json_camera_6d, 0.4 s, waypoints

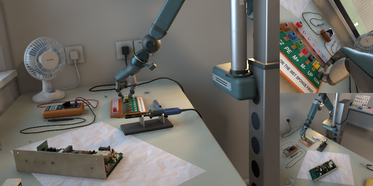R -57 10 1412, 5 90 44, -99 9 -7, 7, tips 16 31 123, 16 62 125, 7 45 63. Base. Camera 417, -9 -96 -27
{"arm": {"position": [-0.057, 0.010, 1.412], "rotation": [0.103, 0.433, -0.895, -0.993, 0.092, -0.071], "gripper": 0.007, "thumb": [0.016, 0.031, 0.123], "index": [0.016, 0.062, 0.125], "middle": [0.007, 0.045, 0.063]}, "base": [0.000, 0.000, 0.000]}

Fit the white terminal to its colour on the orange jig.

{"arm": {"position": [-0.057, -0.001, 1.407], "rotation": [0.103, 0.434, -0.895, -0.993, 0.091, -0.070], "gripper": 0.010, "thumb": [0.016, 0.028, 0.124], "index": [0.016, 0.063, 0.125], "middle": [0.007, 0.045, 0.065]}, "base": [0.000, 0.000, 0.000]}
